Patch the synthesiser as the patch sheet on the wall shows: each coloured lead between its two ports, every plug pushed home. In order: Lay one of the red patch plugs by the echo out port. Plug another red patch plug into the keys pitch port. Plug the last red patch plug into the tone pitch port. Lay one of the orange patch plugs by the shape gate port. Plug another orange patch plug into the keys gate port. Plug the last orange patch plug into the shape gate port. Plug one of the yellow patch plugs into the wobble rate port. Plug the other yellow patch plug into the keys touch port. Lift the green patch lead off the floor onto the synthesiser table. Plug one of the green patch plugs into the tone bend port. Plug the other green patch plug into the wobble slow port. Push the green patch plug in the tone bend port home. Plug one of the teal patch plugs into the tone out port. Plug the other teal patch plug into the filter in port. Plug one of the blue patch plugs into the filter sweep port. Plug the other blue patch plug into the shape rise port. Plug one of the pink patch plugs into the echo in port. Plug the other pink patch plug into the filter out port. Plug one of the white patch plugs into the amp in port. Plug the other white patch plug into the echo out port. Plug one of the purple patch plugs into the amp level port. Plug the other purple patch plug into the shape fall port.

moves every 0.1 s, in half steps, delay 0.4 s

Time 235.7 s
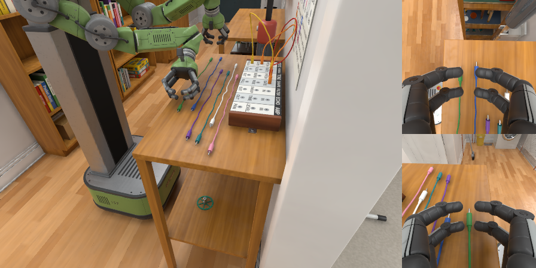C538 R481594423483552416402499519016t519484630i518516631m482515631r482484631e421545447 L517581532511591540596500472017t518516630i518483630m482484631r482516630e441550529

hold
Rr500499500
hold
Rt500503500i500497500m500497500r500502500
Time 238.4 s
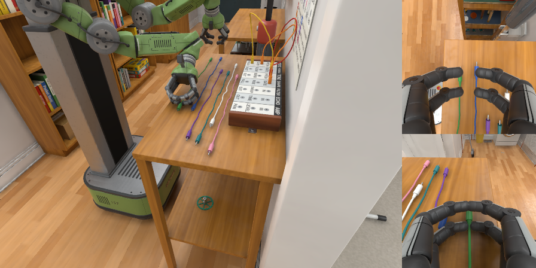C538 R481598423484554418402500520000t519495631i518504632m482509630r482491630e421548447 L517581532511591540596500472017t518516630i518483630m482484631r482516630e441550529

R508484503528500495500
R508486503528500495500
R507486505530500495500 L498498500502500500500
R507486505530500495500 L494500499512500497500
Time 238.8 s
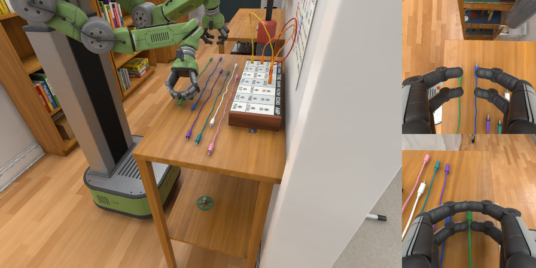C538 R482594424486567427402500519000t519495631i518504632m482509630r482491630e419546445 L517581532511591540596500473017t518516630i518483630m482484631r482516630e441550529

R508484503527500493500 L490502497523500493500e488504497
R506486503527502493500 L486504498535500490500e481506496
R506488503526502495500 L482504498543500487500
R506490503522500496500 L479504496545502485500
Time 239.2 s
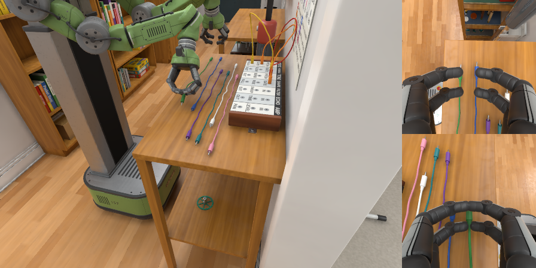C538 R484592425489582444402500519000t519495631i518504632m482509630r482491630e417546443 L517581532511590542596501473017t518516630i518483630m482484631r482516630e441550529

R504490504518500496500 L481504496545502485500
L486506498539500488500
L488504499529500493500
L492502499518500496500
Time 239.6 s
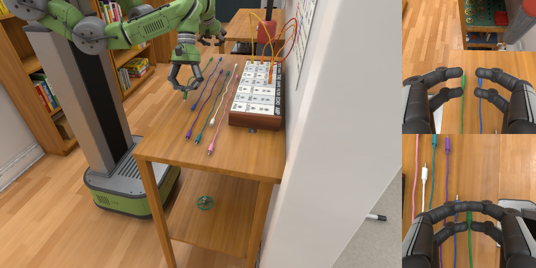C538 R486589427492592461402500520000t519495631i518504632m482509630r482491630e416545441 L514582532518574564596500473017t518516630i518483630m482484631r482516630e437551528

hold
hold
hold
hold
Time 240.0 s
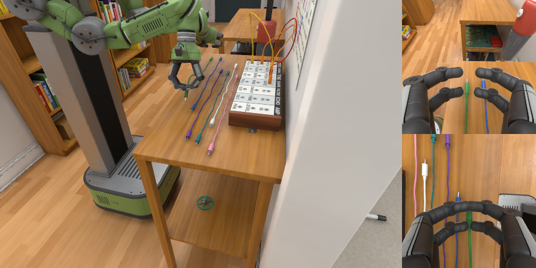C538 R487589427493594466402500520000t519495631i518504632m482509630r482491630e416545440 L511582532524554581596500472017t518516630i518483630m482484631r482516630e435554527

hold
L498500500
R496500500
hold
L498500500
hold
L498502500
L498520504
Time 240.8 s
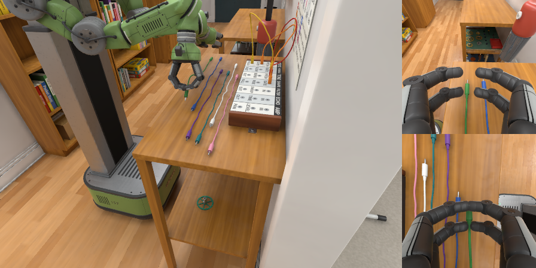C538 R487589427493594466402500520000t519495631i518504632m482509630r482491630e416545440 L511582532524553581596500472017t518516630i518483630m482484631r482516630e435554527

L497540508
L495554511
L495558511
L497550506
L498540502
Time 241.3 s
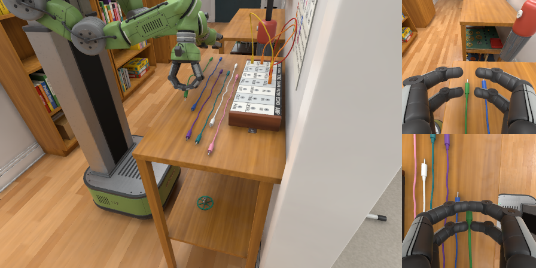C538 R487589427493594466402500520000t519495631i518504632m482509630r482491630e416545440 L511584532524553581596500472017t518516630i518483630m482484631r482516630e435554527

L498528500
L498516500
L498508500
hold
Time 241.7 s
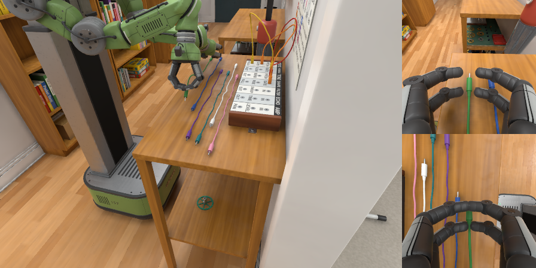C538 R487589427493594466402500520000t519495631i518504632m482509630r482491630e416545440 L511596534524553582596500472017t518516630i518483630m482484631r482516630e434556528

hold
Lr500500501
hold
L498504498m500500501r500501501
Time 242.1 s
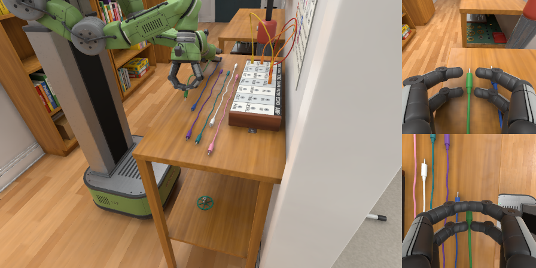C538 R486589427493594466402500520000t519495631i518504632m482509630r482491630e416545440 L511600534524553582596500472017t518516630i518483630m482484630r482516630e434556528

L498504496
L498504496
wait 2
Lt500495500i500505500m500505500r500495500
hold
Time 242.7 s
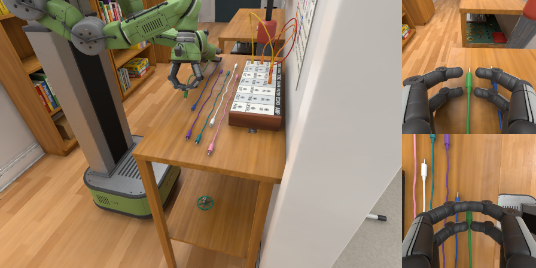C538 R487589427493594466402500520000t519495631i518504632m482509630r482491630e416545440 L511600534524553582596500472017t518516630i518483630m482483630r482516630e434556528

Li500505500r500495500
Lt500497500i500505500m500505500r500495500
L498504500t500497500i500505500m500505500r500495500
Lt500497500i500505500m500505500r500495500
Lt500496500i500505500m500505500r500495500
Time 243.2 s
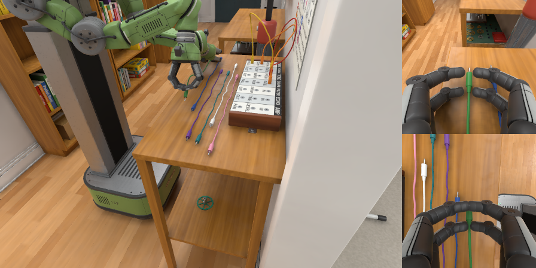C538 R486589427493594466402500520000t519495631i518504632m482509630r482491630e416545440 L511600533524553581596500472009t518512630i518487630m482485631r482513631e434556528

Lt500496500i500504500m500505500r500495500
Lt500496500i500505500m500500499r500500499
Lt500496500i500506500m500500499r500501500
Lt500495499i500506499r500501499
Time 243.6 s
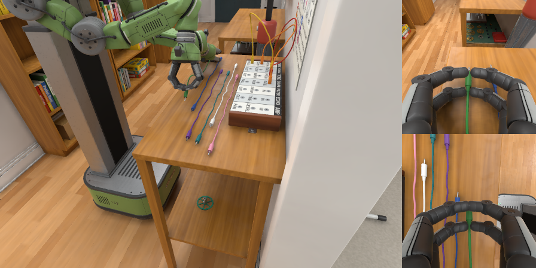C538 R486589427493594466402500520000t519495631i518504632m482509630r482491630e416545440 L511600533524553581596500472000t518509631i518492631m482489631r482508631e434556528

Lt500494499
Lt500498498i500504497r500499500
Lt500493494i500512492m500508496r500492496
Lt500487489i500522484m500517490r500483489
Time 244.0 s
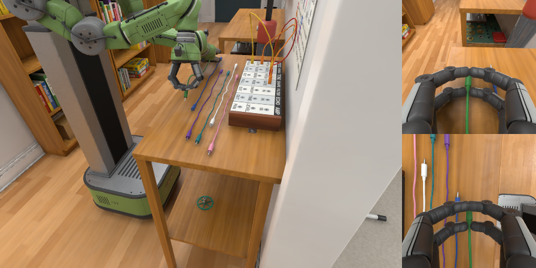C538 R487589427493594466402500520000t519495631i518504632m482509630r482491630e416545440 L511600533524553581596500472000t518507632i518494633m482489630r482508630e434556528

Lt500481484i500529475m500526481r500475480
R500498500502500500500 L498498500498500500500t500480483i500530473m500527479r500473478
R500498498502502500500 L498492500
R502498496502506500500 L500484500496498500500m500527479
R501496494502508500500 L502478498490498501500
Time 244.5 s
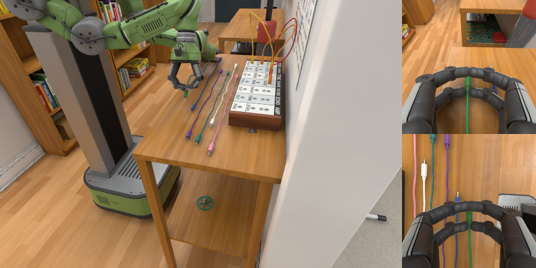C538 R487589427493594466402500520000t519495631i518504632m482509630r482491630e416545440 L511600533524553581596500472000t518506631i518495632m482489630r482508630e434556528

R501496494502508498500 L506476495484496502500
R504496496502510498500 L507480493478494504500
R504496496502510500500 L509482493474492505500
R503496494502510500500 L510484495474490505500
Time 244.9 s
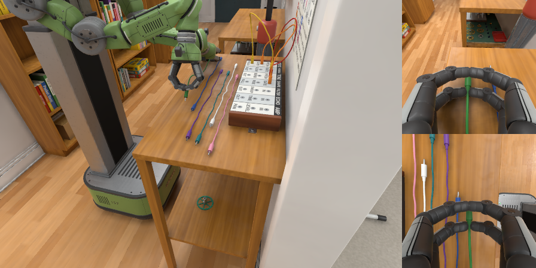C538 R487589427493594467402500522000t519495631i518504632m482509630r482491630e416545440 L511598533523555580596500472000t519505631i518496632m482489630r482507630e434556528

R503496494504510498500 L510484495472490505500
R503496494504510498500 L509482493472492503500
R503496494502512500500 L509482493472492503500
R501496494502512500500e510488497 L509484491472492505500e510494499
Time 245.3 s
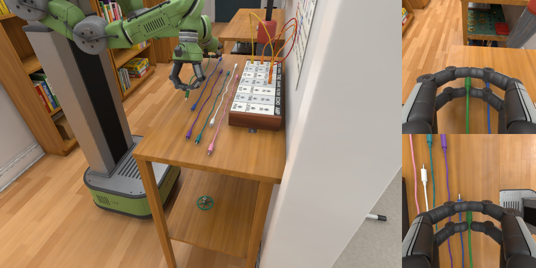C538 R488588426491595469404500529000t519495631i518504632m482509630r482491630e418544439 L513595532519567572597498476000t519505631i518496632m482489630r482507630e436554528

R503496494504510498500 L509486491472492505500e520490500
R503498494502510498500e502498498 L509486493472492505500e520484500
R503496494502510498500 L509484493472492505500
R503496494504510500500 L509484491472490505500
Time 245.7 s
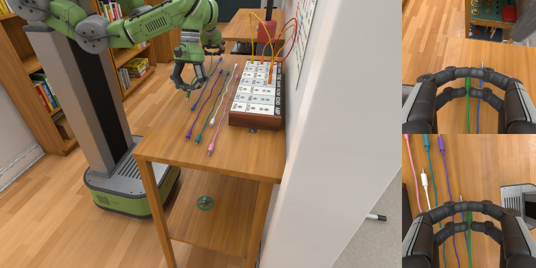C538 R489588424489595472407500536000t519495631i518504632m482509630r482491630e420544439 L515592530512581558599497483000t519505631i518496632m482489630r482507630e439552527

R504494496506514497500 L509484489474488503500
R506492495505518493500 L508484485476484501500
R508490497509522491500 L508486481478480498500
R512486499511526489500 L507484475477474496500
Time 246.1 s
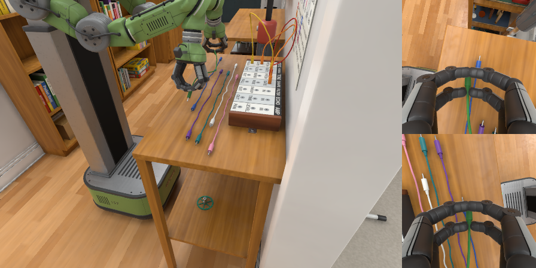C538 R490587423488596475410500544000t519495631i518504632m482509630r482491630e422542438 L517589527506591540599498490000t519505631i518496632m482489630r482507630e443549528

R512486499513530487500 L507484473479472494500
R512486501514532484500 L505486471479470494500
R512486501514530484500 L505486469479468494500
R514484500512530485500 L507484469479468494500
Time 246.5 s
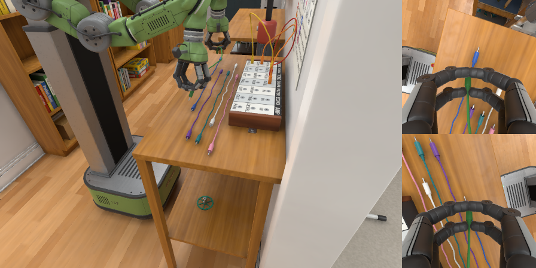C538 R492586422489598482417501555000t519495631i518504632m482509630r482491630e423542437 L519586524501597523600499502000t519505631i518496632m482489630r482507630e446545528

R514484500512532485500 L507484469481468494500
R514484502514532484500 L507486469481470494500
R514486502514530484500 L509486469481470494500
R516486502512528483500 L511486469481470494500
